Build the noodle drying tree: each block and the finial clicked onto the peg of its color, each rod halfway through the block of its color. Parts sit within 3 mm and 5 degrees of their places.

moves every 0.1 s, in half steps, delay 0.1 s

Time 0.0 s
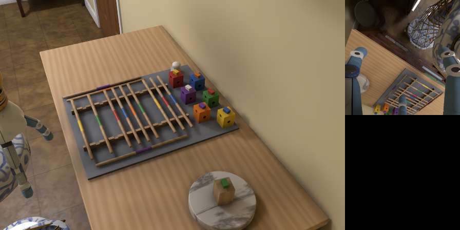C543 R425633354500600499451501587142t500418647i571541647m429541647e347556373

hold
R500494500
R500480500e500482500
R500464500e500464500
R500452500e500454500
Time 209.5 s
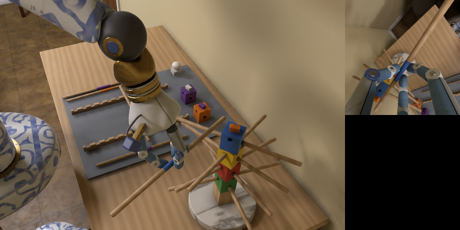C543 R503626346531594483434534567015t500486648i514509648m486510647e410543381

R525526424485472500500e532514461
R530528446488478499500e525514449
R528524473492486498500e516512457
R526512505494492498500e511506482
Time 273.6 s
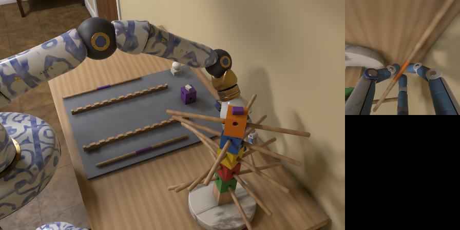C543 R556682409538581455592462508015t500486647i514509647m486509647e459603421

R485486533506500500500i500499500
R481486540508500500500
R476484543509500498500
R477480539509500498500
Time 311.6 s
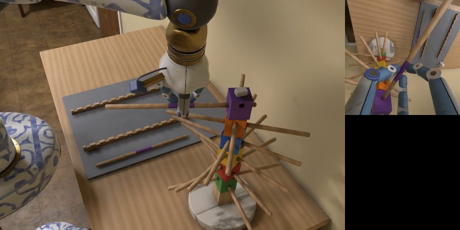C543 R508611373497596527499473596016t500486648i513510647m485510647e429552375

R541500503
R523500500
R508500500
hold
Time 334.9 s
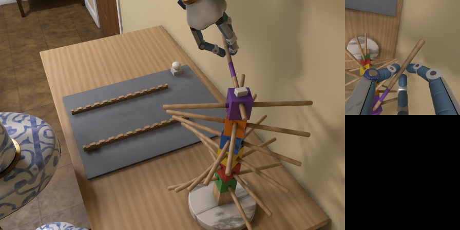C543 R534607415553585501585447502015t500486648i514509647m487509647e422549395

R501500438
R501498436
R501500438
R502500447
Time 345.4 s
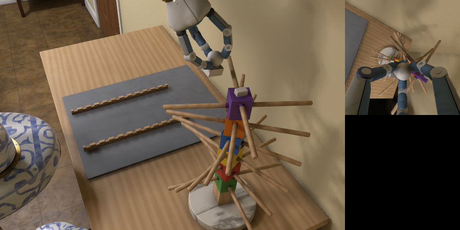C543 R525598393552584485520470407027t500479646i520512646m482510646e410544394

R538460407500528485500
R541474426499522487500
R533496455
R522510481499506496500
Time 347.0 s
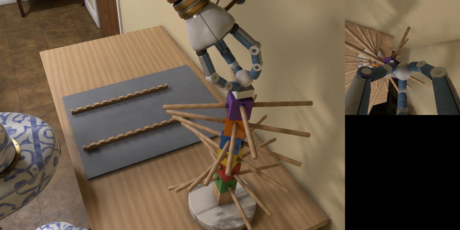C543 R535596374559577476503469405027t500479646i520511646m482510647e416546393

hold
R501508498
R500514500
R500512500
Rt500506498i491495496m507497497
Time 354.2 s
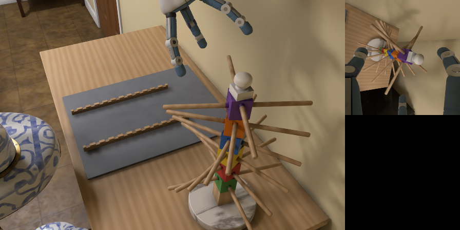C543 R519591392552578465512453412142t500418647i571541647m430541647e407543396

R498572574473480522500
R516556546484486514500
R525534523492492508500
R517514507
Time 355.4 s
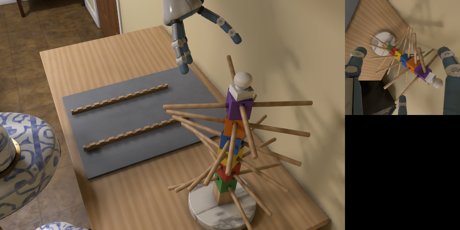C543 R520607409546577456534439428142t500418647i571541647m429541647e415549408

hold
hold
hold
hold
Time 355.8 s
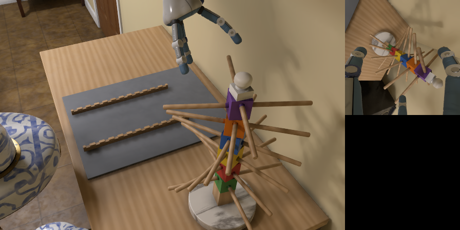C543 R520607409546577456534439428142t500418647i571541647m429541647e415549408

done
